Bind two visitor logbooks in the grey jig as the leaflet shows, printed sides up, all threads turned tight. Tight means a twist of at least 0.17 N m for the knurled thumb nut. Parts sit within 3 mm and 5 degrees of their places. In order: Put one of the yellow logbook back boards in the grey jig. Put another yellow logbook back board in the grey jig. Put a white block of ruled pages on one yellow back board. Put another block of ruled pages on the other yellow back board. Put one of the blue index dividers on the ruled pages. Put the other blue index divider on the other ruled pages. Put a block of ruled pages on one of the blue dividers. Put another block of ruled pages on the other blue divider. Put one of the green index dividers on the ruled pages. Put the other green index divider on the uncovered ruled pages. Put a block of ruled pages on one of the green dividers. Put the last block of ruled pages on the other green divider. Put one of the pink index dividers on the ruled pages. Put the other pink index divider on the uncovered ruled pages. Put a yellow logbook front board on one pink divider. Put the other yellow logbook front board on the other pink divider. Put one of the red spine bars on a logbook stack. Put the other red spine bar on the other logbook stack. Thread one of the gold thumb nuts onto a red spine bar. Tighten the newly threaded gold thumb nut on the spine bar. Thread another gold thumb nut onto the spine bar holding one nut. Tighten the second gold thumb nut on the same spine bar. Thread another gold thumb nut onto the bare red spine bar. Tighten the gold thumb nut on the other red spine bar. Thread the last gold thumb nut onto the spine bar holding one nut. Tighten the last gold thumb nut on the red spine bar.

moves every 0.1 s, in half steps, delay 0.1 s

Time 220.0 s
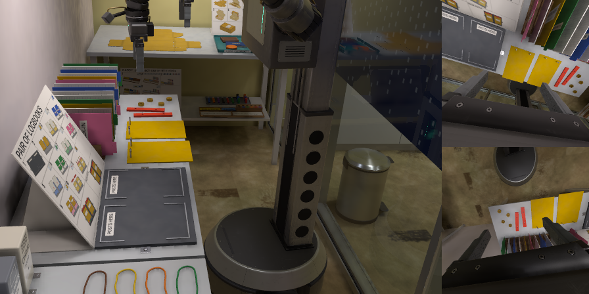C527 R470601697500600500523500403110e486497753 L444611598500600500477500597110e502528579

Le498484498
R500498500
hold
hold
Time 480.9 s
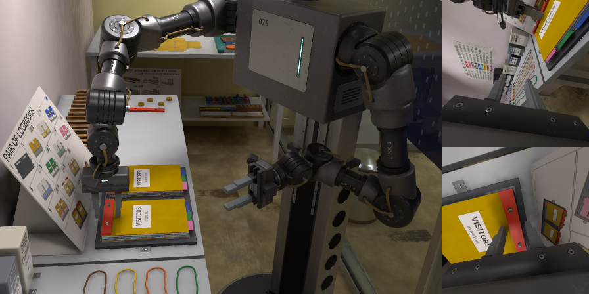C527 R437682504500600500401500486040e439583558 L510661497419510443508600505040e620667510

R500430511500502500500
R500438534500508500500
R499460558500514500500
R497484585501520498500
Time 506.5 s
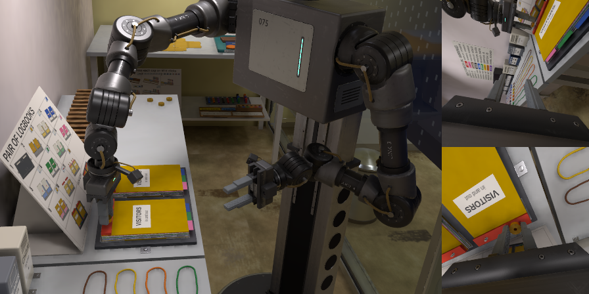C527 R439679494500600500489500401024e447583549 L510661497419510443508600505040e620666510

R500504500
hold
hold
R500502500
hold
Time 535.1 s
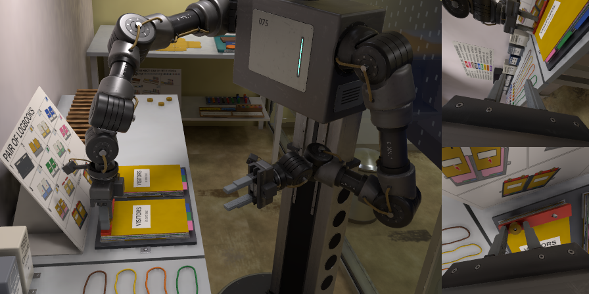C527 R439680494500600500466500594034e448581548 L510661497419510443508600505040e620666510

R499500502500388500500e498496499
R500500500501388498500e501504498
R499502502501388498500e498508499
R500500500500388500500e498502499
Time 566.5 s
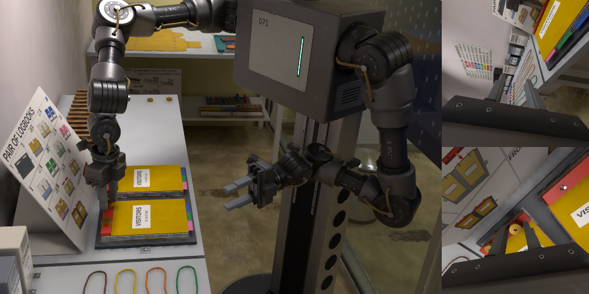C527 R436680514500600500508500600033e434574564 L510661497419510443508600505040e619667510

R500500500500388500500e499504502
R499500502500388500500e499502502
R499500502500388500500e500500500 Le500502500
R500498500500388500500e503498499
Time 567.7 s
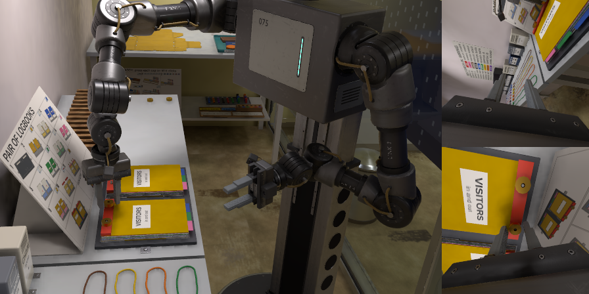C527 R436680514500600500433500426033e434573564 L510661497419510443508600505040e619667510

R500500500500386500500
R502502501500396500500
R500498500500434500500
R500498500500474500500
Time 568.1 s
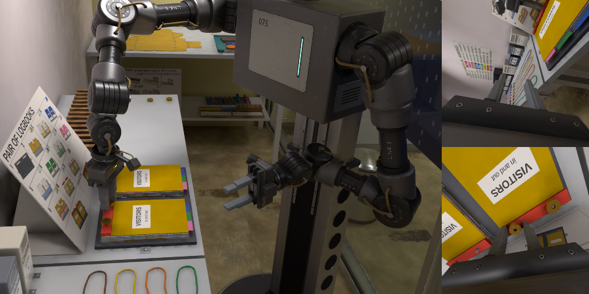C527 R436680514500600500493500400033e435571562 L510661497419510443508600505040e619667510

hold
R499500502500502500479
hold
hold
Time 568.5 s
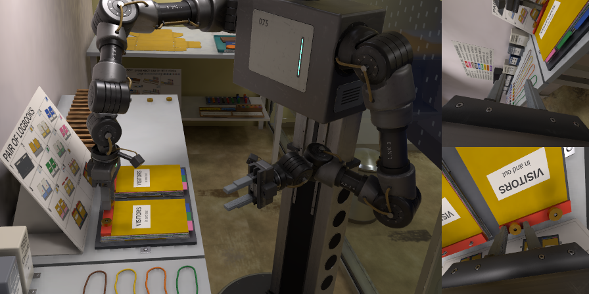C527 R436680514500600500497500400033e435571562 L510661497419510443508600505040e619667510

hold
hold
hold
R500500500500508500500
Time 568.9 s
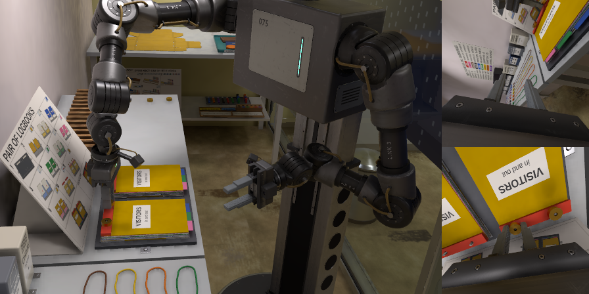C527 R436680514500600500497500400024e435571562 L510661497419510443508600505040e619667510

R501500498500546500500
R501500498500586500500
R500500500500606500500
R500500500500610500500
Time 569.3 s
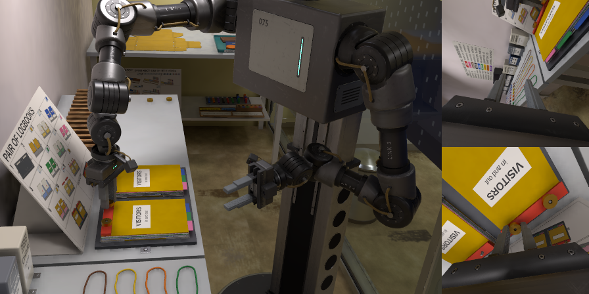C527 R436680514500600500447500415024e434575564 L510661497419510443508600505040e619667510

R500500500500612500500
R502500501500614500500
R502500501500612500500
R500500500500612500500
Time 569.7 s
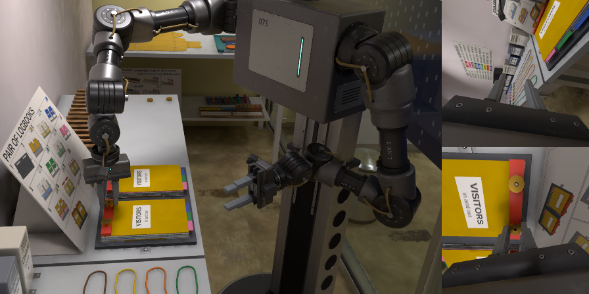C527 R436680514500600500400500492024e432581567 L510661497419510443508600505040e619667510

R500500500499612502500
R500500500499612502500
R500500500500614500500
R500500500500612500500e500512500
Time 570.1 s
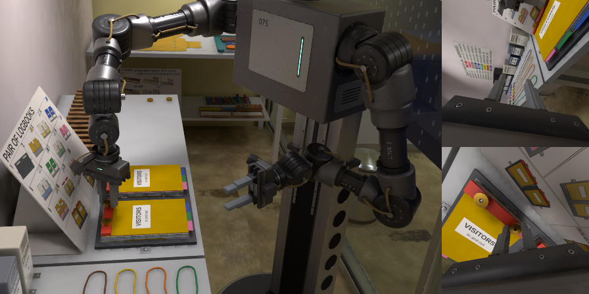C527 R436680514500600500420500560024e432587569 L510661497419510443508600505040e619667510

R500500500499612502500
R500500500499614502500e500500500
R502500501500612500500e501498498
R502500501500610500500e500496500
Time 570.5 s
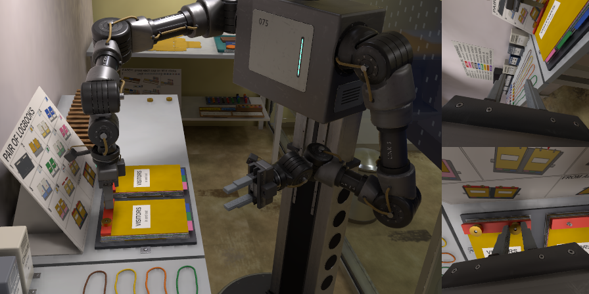C527 R436680514500600500490500600024e432588569 L510661497419510443508600505040e619666510

R500500500500612500500e500500500
R500500500500612500500e501498498
R500500500500612500500e501498498
R500500500500612500500e500500500
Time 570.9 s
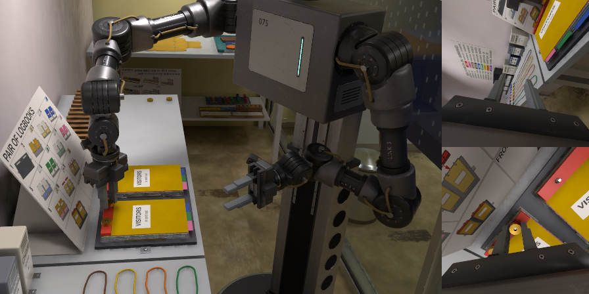C527 R436680514500600500566500575024e432588569 L510661497419510443508600505040e619666510

R500500500500612500500e500502500
R500500500499612502500e500502500
R500500500499612502500e500500500
R500500500500612500500e500500500
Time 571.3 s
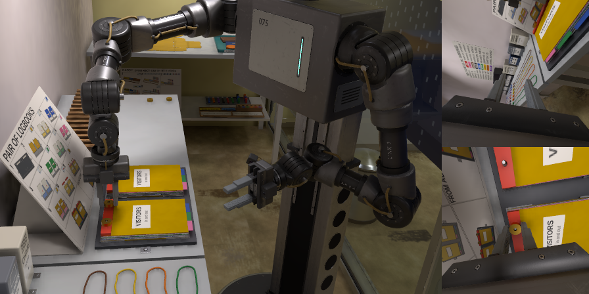C527 R436680514500600500600500491024e432588569 L510661497419510443508600505040e619667510

R502500501500612500500e500498500
R502500501500612500500
R500500500500612500500
R500500500499604502500e500518504
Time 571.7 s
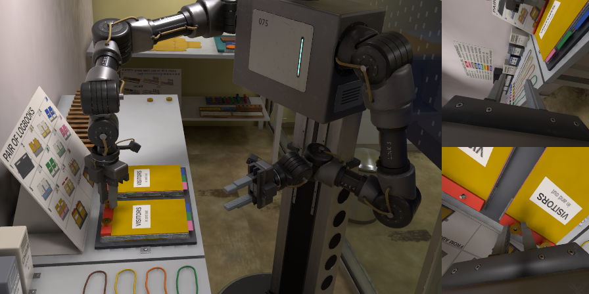C527 R436680514500600500569500427024e432590570 L510661497419510443508600505040e619667510

R500500500499566502500
R500500500500526500500
hold
hold
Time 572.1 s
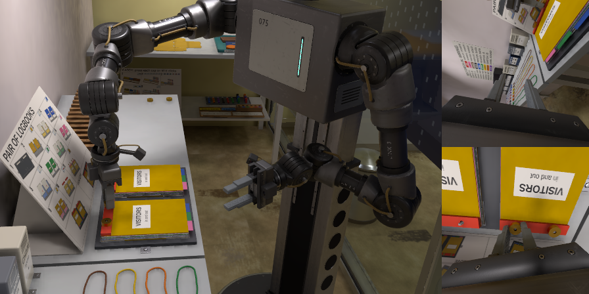C527 R436680514500600500544500410024e432591570 L510661497419510443508600505040e619666510

R502500501500500500510
hold
hold
hold
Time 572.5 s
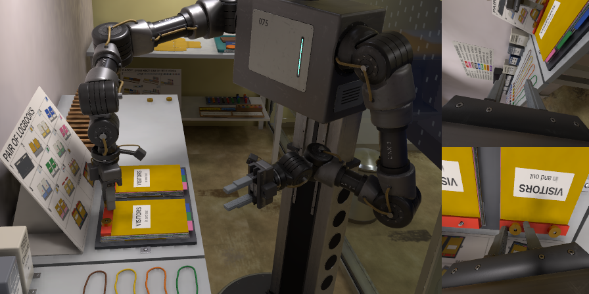C527 R436680514500600500544500410034e432591570 L510661497419510443508600505040e619666510

R500500500500492500500
R500500500500454500500
R500500500500412500500
R500498500500390500500
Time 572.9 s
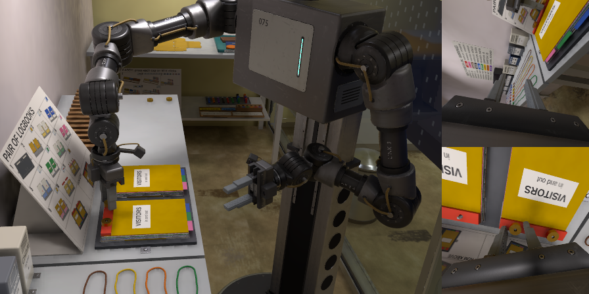C527 R436681514500600500571500429034e432590570 L510661497419510443508600505040e619666510

R501498498500388500500e500472494
R500500500500388500500
R500500500500390500500
R500500500500388500500e503470486
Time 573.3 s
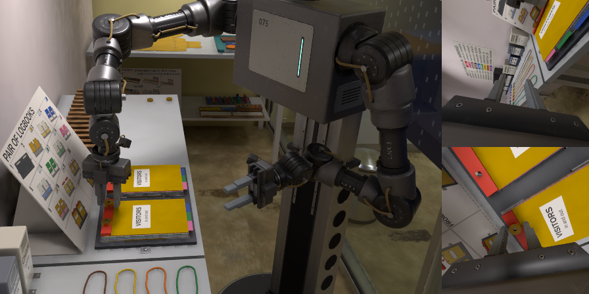C527 R436680514500600500600500504034e432585568 L510661497419510443508600505040e619667510

R500498500500386500500
R500498500500386500500
R500500500502388501500
R500500500502388501500
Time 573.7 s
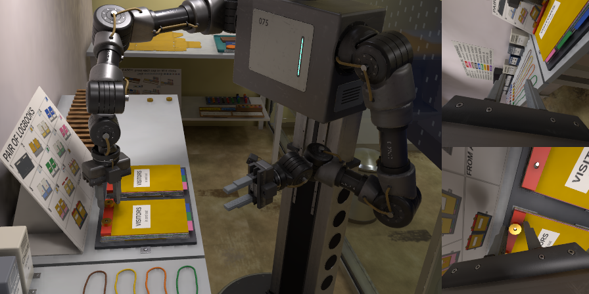C527 R436680514500600500564500577034e433578566 L510661497419510443508600505040e619666510

R500500500500388500500e508468486
R500498500501390498500e506476490 Le498502499
R499498502501390498500e504488495
R500500500500388500500e498498499
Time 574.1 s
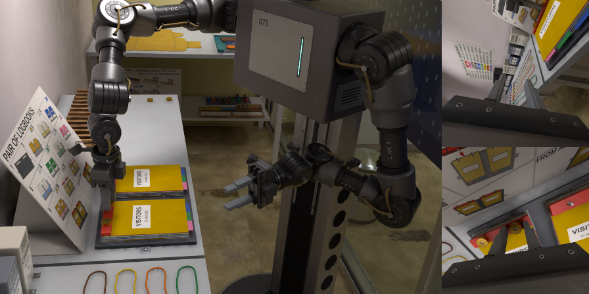C527 R436680514500600500477500597034e434574563 L510661497419510443508600505040e619667509

R500500500500388500500e497502501
R500500500500388500500e500500500
R500500500500388500500e497500501
R500500500500388500500e497500501
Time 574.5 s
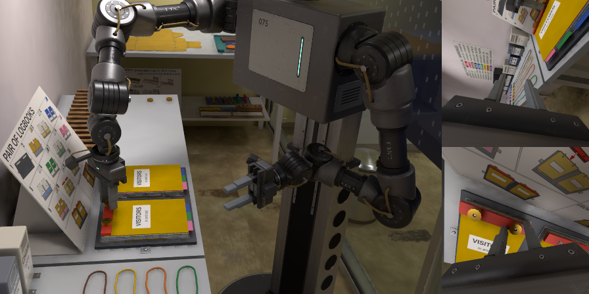C527 R436680514500600500418500558034e434574564 L510661497419510443508600505040e619667509

R500500500501388498500e498500499
R500498500501386498500e498498499
R500500500500386500500e499504502
R500502500500388500500
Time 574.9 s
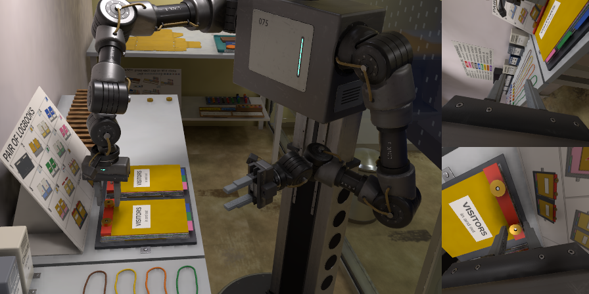C527 R436680514500600500402500478034e434574564 L510661497419510443508600505040e619667509

R500500500500390500500e500500500
R500498500500390500500e497502503
R501500503500388500500
R500500500500388500500
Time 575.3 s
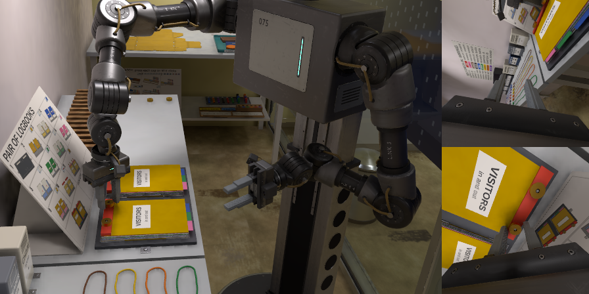C527 R436680514499600500458500409034e434573563 L510661497419510443508600505040e619666509

R500500500501396498500
R501498498500432500500
R500498500500476500500
hold
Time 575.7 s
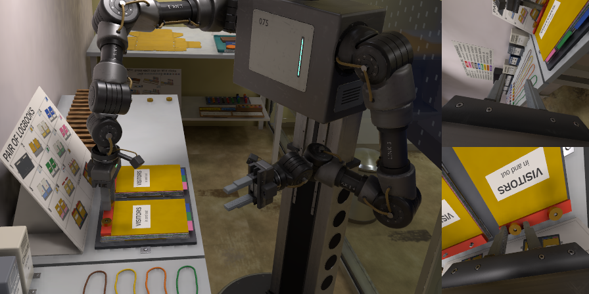C527 R436680514500600500498500400034e436570561 L510661497419510443508600505040e619666509

R499500502500500500478
R500500500
hold
hold
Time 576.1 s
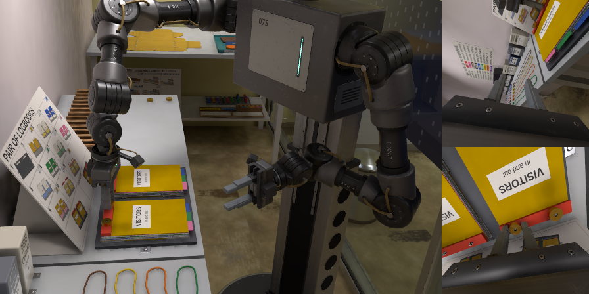C527 R436680514500600500498500400024e436570561 L510661497419510443508600505040e619666509

R500500500500508500500
R500500500500548500500
R500500500500588500500
R500500500500608500500
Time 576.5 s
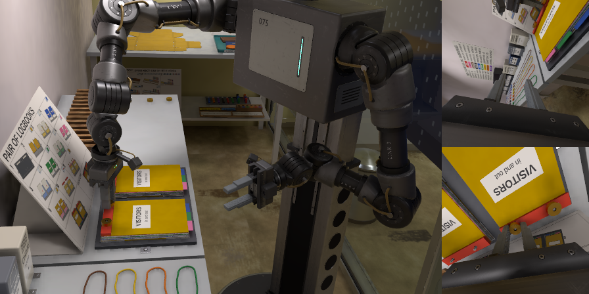C527 R436680514500600500466500406024e435572563 L510661497419510443508600505040e619666509

R500500500500612500500
R500500500500612500500
R500500500500612500500
R502500501500614500500
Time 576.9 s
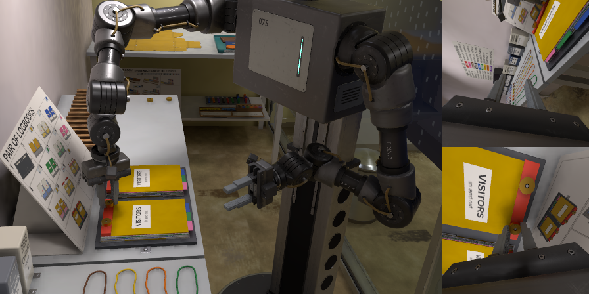C527 R436680514500600501408500461024e433578566 L510661497419510443508600505040e619666509

R502500501499614502500
R502500501499614502500
R500500500500610500500
R500500500500612500500
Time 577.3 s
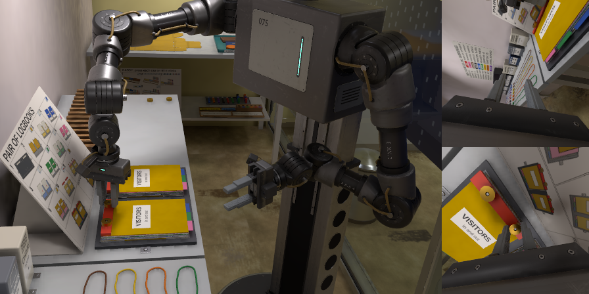C527 R436680514500600500409500542024e432585568 L510661497419510443508600505040e619666509

R500500500499612502500
R500500500499612502500e499514502
R502500501500612500500e500504500
R503500499500612500500e501496496
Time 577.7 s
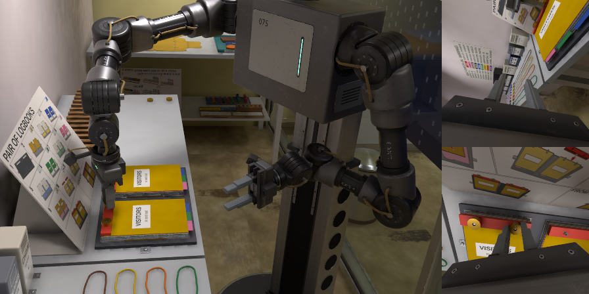C527 R436680514500600500470500595024e432588569 L510661497419510443508600505040e619667509

R501500498500612500500
R500500500500612500500e500502500
R500500500500612500500e500498500
R502500501499612502500e499496502
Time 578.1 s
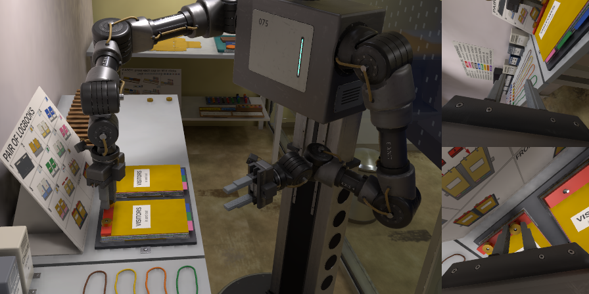C527 R436680514500600500550500587024e432588569 L510661497419510443508600505040e619667509

R500500500499612502500e500498500
R500500500500612500500e501500498
R500500500500614500500e501500498
R500500500500612500500e500504500
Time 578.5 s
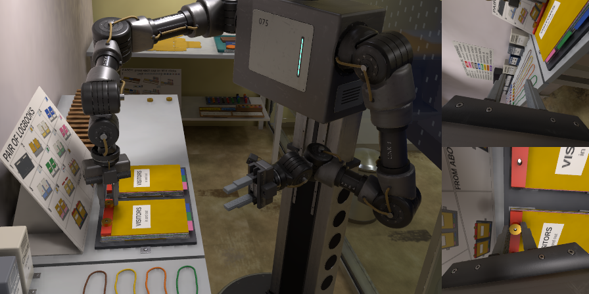C527 R436680514500600500598500522024e432588569 L510661497419510443508600505040e619667509

R500500500500612500500e500498500
R500500500499612502500
R500500500499612502500e499500502
R500500500500614500500
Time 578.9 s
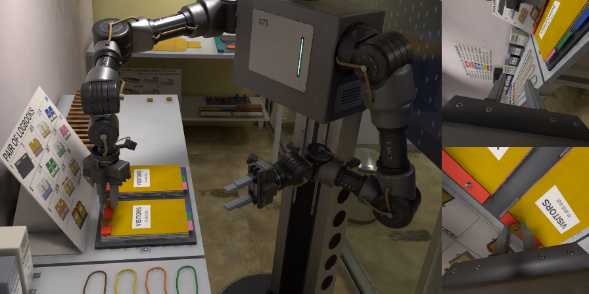C527 R436680514500600500582500443024e432588569 L510661497419510443508600505040e619667509

R502500501500606500500e500512504
R502500501500566500500
R500500500500524500500
hold
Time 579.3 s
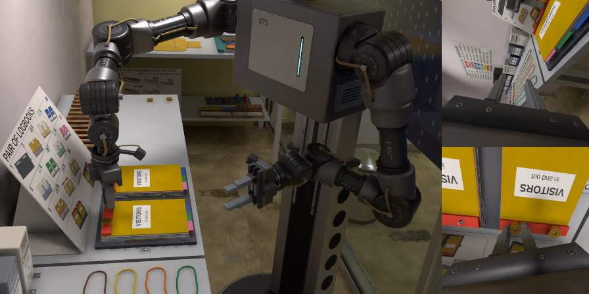C527 R436680514500600500545500411023e432590570 L510661497419510443508600505040e619666509

hold
R500500500500500500510
hold
hold
hold
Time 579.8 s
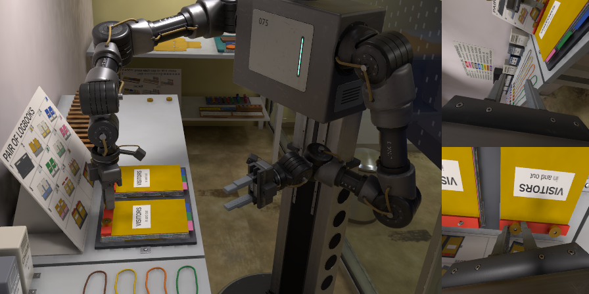C527 R436681514500600500545500410034e432590570 L510661497419510443508600505040e619666509

R502500501500492500500
R502500501500454500500
R500500500500412500500
R498500499500392500500e500472494
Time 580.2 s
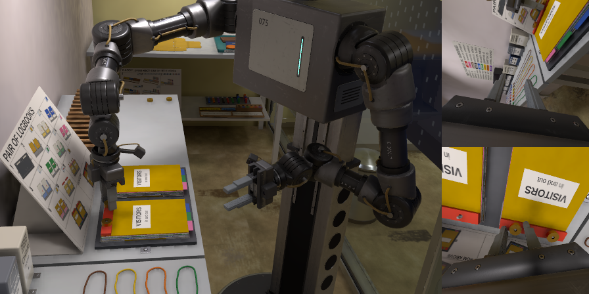C527 R436681514500600500571501430034e432589569 L510661497419510443508600505040e619666509

R500500500500388500500
R500498500500388500500
R500498500501388498500
R500498500501390498500e504470489
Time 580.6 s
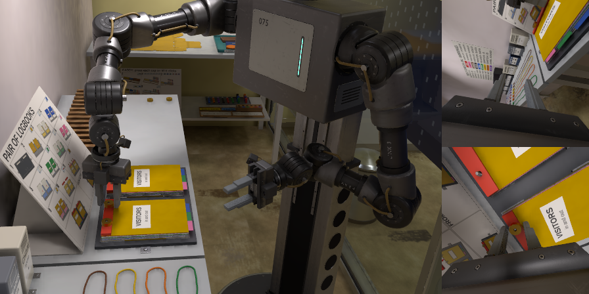C527 R436680514500600500600500505034e432583568 L510661497419510443508600505040e619666509

R500500500500388500500
R500500500500388500500
R500500500500390500500e508470486
R500500500500388500500
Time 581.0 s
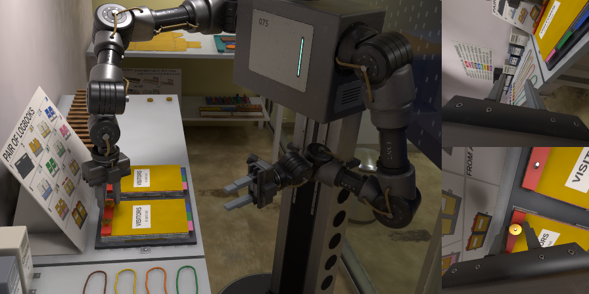C527 R436681514500600500556500583034e433577565 L510661497419510443508600505040e619666509

R500498500500388500500e504480491
R500500500500386500500e501492496
R500500500500388500500e498498499
R500500500500388500500e498498499
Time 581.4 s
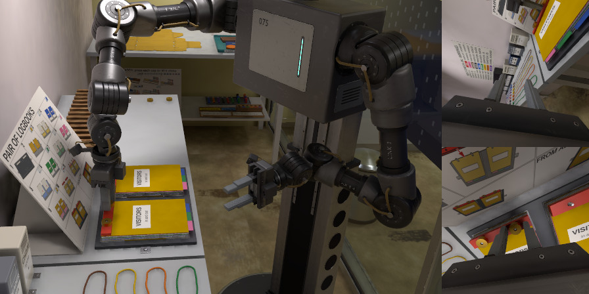C527 R436681514500600500487500599034e434574563 L510661497419510443508600505040e619666509

R500500500500388500500e497500501
R500498500500388500500e497498501
R502500501501388498500e501498498
R500500500501388498500e501498498
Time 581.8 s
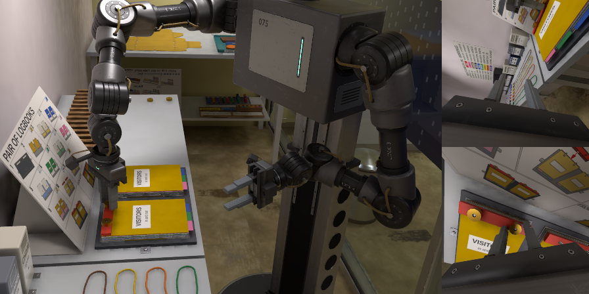C527 R436680514500600500418500558034e434574563 L510661497419510443508600505040e619666509

R500500500500388500500e497502501
R500500500500388500500e497506503
R500498500500388500500e497500501
R499502502500388500500e500500500
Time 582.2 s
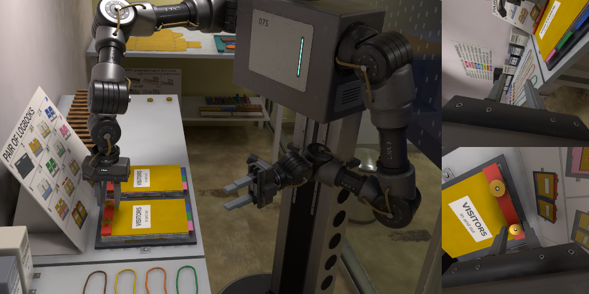C527 R436681514500600500402500479034e434574564 L510661497419510443508600505040e619667509

R500498500500388500500e500500500 Le502498505
R500500500500388500500
R500500500500388500500e498498499
R500498500500386500500
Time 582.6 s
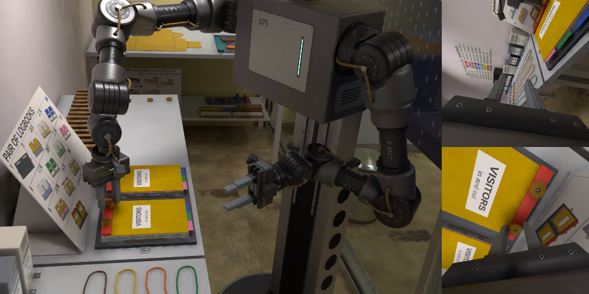C527 R436680514499600500449500414034e434573563 L510661497419510443508600505040e620666510

R502502501501394498500
R500500500500434500500
R500498500500476500500
hold
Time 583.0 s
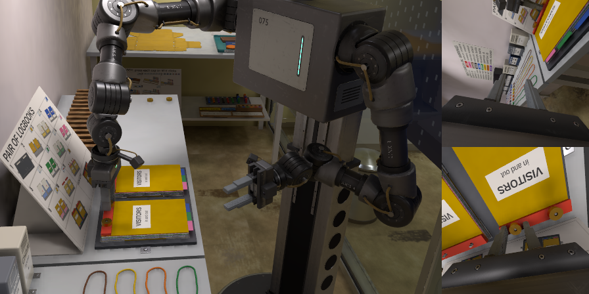C527 R436681514500600500498500400034e435571562 L510661497419510443508600505040e620666510

R500500500500500500479
hold
hold
R500500500
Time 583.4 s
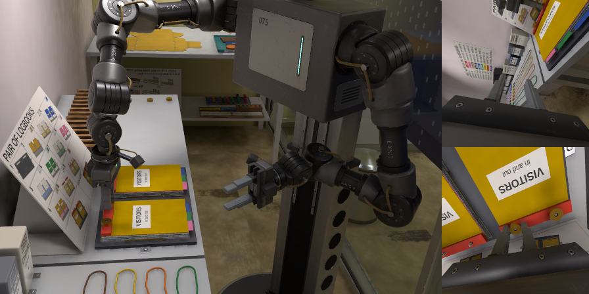C527 R436681514500600500498500400023e435571562 L510661497419510443508600505040e620666510

R500500500500508500500
R500500500500546500500
R500500500500588500500
R500500500500608500500
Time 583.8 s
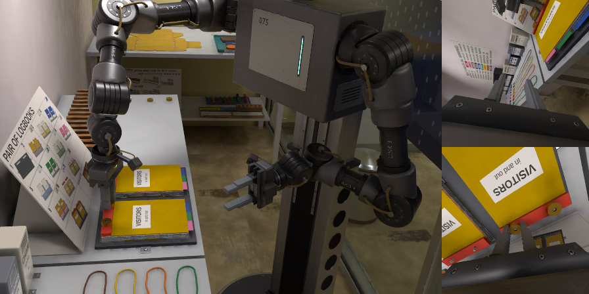C527 R436681514500600500456500410023e434573563 L510661497419510443508600505040e620666510

R500500500500612500500
R500500500500612500500
R500500500500612500500
R500500500499612502500
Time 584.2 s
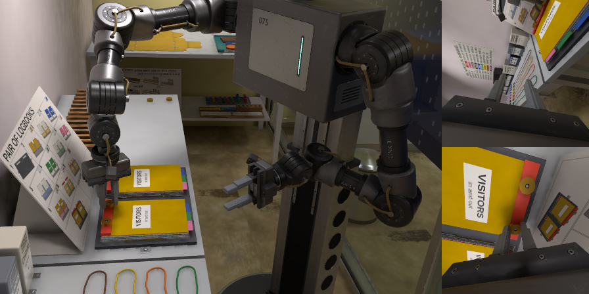C527 R436681514500600501408500462023e433580566 L510661497419510443508600505040e620666510

R500500500499612502500
R500500500500612500500
R500500500500614500500
R502500501499614502500
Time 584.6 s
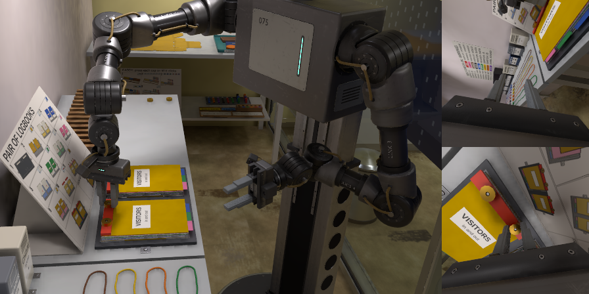C527 R436681514500600501409500542022e432586568 L510661497419510443508600505040e620666510

R502500501499612502500
R502500501500612500500e499506502
R500500500500608500500
R500500500500582500500e500496500
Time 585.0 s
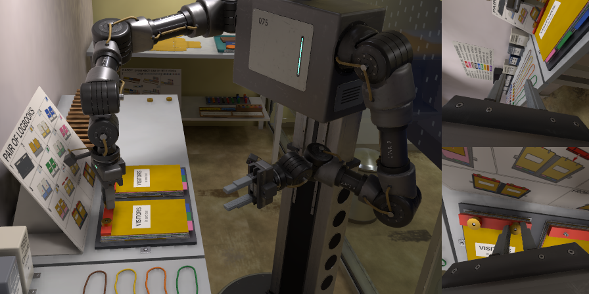C527 R436681514500600500468500595022e432589569 L510661497419510443508600505040e620666510

R500500500500556500500e500490500
R500500500500542500500
R500500500500538500500
R500500500500538500500
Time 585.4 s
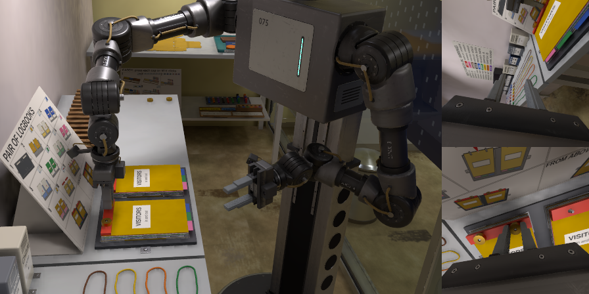C527 R436681514500600500503500600022e432588569 L510661497419510443508600505040e620666510

R500500500500538500500e500496500
R500500500499538502500e500488496
R500500500499538502500
R500500500500538500500
